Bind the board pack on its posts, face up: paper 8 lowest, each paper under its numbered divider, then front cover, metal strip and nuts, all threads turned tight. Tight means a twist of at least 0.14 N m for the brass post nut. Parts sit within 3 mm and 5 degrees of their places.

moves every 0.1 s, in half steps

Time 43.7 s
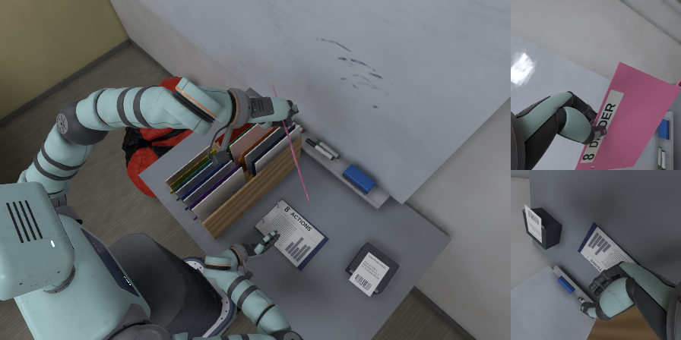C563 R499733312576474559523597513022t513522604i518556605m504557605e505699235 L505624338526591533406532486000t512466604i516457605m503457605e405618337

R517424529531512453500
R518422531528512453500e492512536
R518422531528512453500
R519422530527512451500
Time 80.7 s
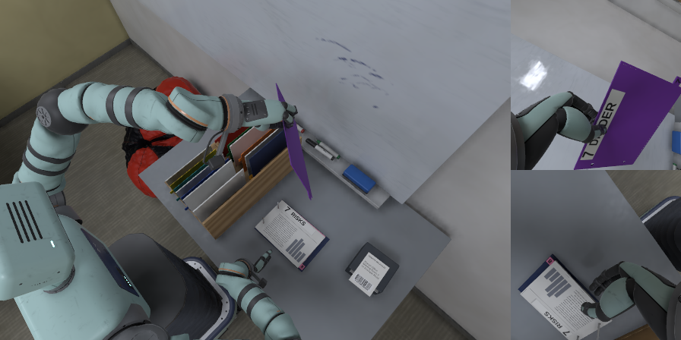C563 R492760301563535569477594475022t513522604i517556605m504556605e508686231 L505624337538586534411544490000t513466604i518456605m504456604e397612340

hold
hold
R502482504508504491500
R506466511517506480500
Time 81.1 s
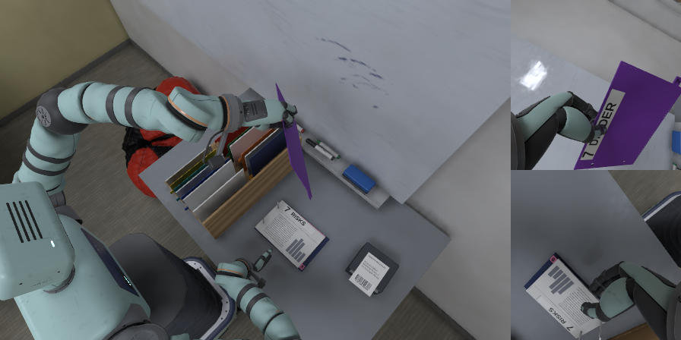C563 R493757301566528569481596479022t513522604i517556605m504556605e508687231 L505624337538586534411544490000t513466604i518456605m504456604e397612340

R511448521525510471500
R516432527534514464500
R519426530537514458500 L496496502
R519424530535514457500
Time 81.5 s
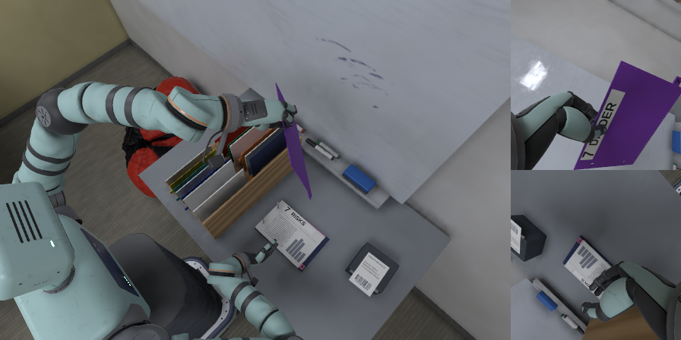C563 R498742307576492565507600503022t513522604i517556605m504557605e507692232 L505624338538586534411544490000t513466604i518456605m504456604e397612340

R521424531535514454500
R521424531534514452500
R521424531531514453500
R523424531529514451500e491518535
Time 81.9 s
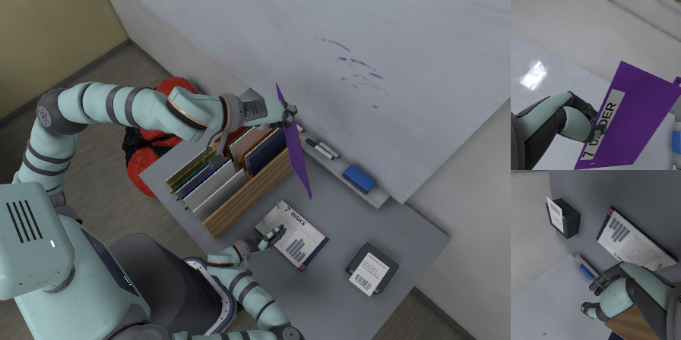C563 R502727313573456552538590522022t513522604i517556605m504557605e504699237 L505624338538586534411544490000t513466604i518456605m504456604e397612340

R523422531529514448500e493508539
R524422534526514449500e494504540
R525422532524514449500e494496540 Le501498496
R525422532522514448500e496488541
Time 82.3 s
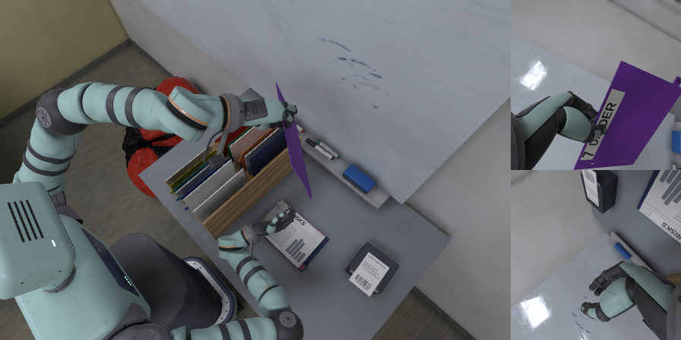C563 R509706320550419530575558532022t513522604i517556605m504557605e503700245 L505624338538586534411544490000t513466604i518456605m504456604e397612339

R525420530521514446500e496480544
R526420531519514448500e497474546
R528420532516514448500e497468546
R527420529514514448500
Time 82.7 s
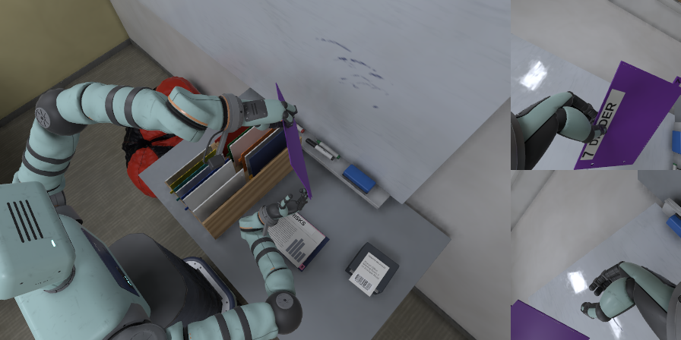C563 R514689327515402514594518528022t513522604i517556605m504557605e502694255 L505624338538586534411544490000t513466604i518456605m504456604e397612339

R527418529512514447500
R527416529512514447500
R523418528508512451500
R519418524506512457500
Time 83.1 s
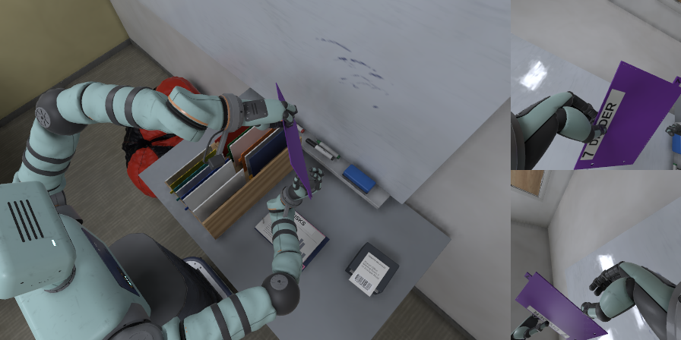C563 R519673332481402506597482519022t513522604i517556605m504557605e501686264 L505624338538586534411544490000t513466604i518456605m504456604e397612339

R504424517504508471500
R489432509502504486500e499456513
R483444504500502494500e502458507
R483456501t500502500i500497500m500498500
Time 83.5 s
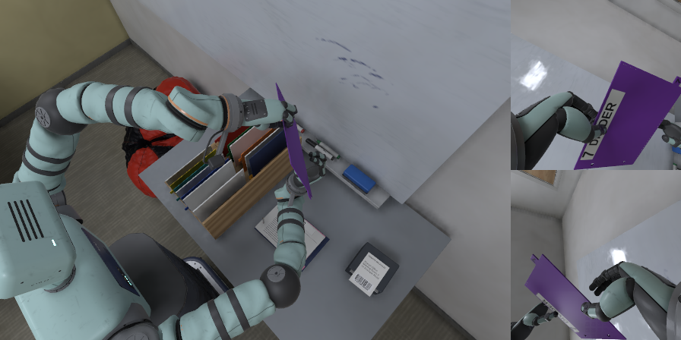C563 R518658335466406506593467515022t513522604i517556605m504556605e501677267 L505624338538586534411544490000t513466604i518456605m504456604e397612339

R486468501t500504500i500495500m500496500
R492478501m500496500
R494486500t500504500i500495500m500496500
Ri500495500m500496500
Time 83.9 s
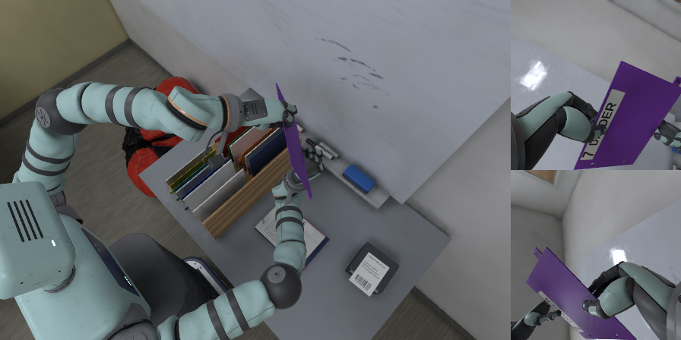C563 R516654335467406506594468515014t513525604i517551605m504552605e501673267 L505624338538586534411544490000t513466604i518456605m504456604e397612339

Rt500503500i500495500m500496500 Lm500504499
Rt500503500i500494500m500495500
Rt500503500i500494500m500495500
Rt500503500m500495500
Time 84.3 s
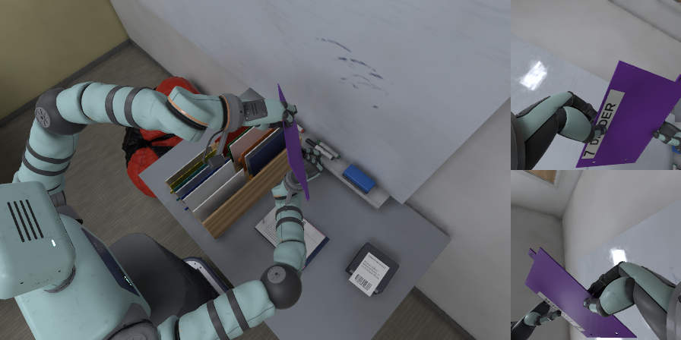C563 R516654335467406506594468515005t513529604i517545606m504547605e501673267 L505624338538586534411544490000t513466604i518456605m504455605e397612339

Rt500503500m500495500
Rt500504500i500498499
Rt499500500i500497499m500500499
Rt501511496i499490496m500497498
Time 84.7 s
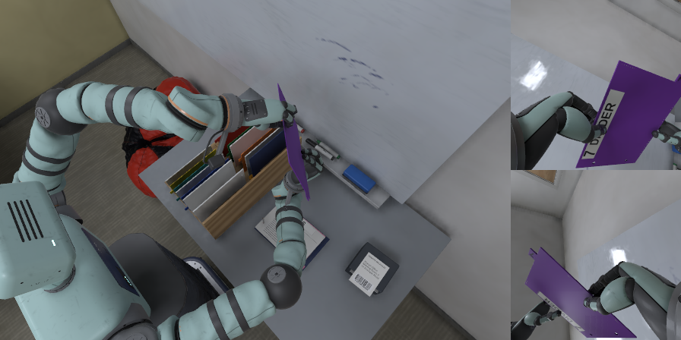C563 R516654335467406506594468515000t513530605i517543605m504543605e501673267 L505624338538586534411544490000t513466604i518456605m504455605e397612339

Rt503523490i498483492m500493496 Lt501488495i499507497m500503498
Rt504529484i498479489m501491495 Lt500496499i500502499m500501499
Lt500501500i500499500m500499500
Rt504529485i497480489m500491495 Lt500501500i500499500m500499500
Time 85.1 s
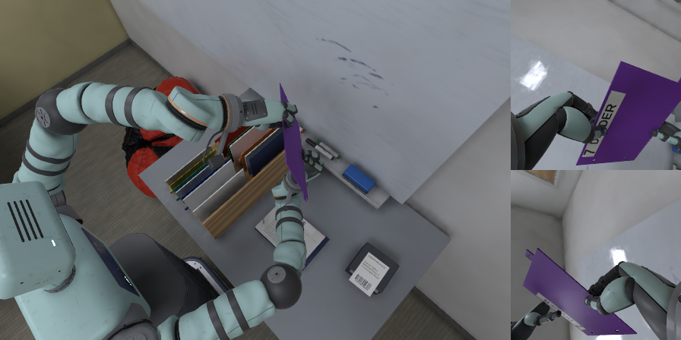C563 R516654335467406506594468515000t513532604i518540605m506542604e501673267 L505624338538586534411544490000t513467604i518455605m504454605e397612339

Rt504528485 Lt500501500i500498500m500498500
Lt500502500i500497500m500498500
Lt500506500i500494500m500494500
Lt500506500i500494500m500494500
